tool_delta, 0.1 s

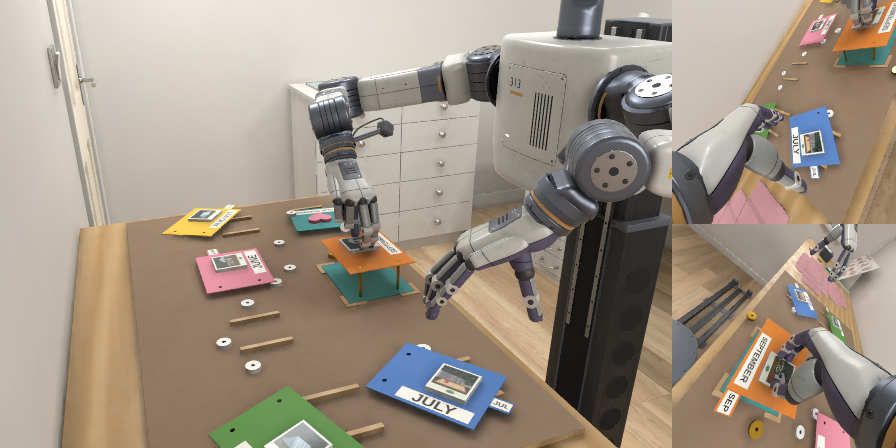R 38 432 977, 1 100 -1, 33 -2 -94, 39, tips 15 21 124, 23 73 125, 7 76 125, -11 43 57, -22 41 52. L 173 371 623, 0 100 0, 97 0 -24, 96, tips 15 12 123, 21 -106 124, 4 -106 125, -13 -107 122, -28 -104 102. Base. Camera 518, -1 39 92, 100 2 0

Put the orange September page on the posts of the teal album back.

R500500510500500500485t502512498i499495499m500493498r500500500l500500500 L500500500 B500500500
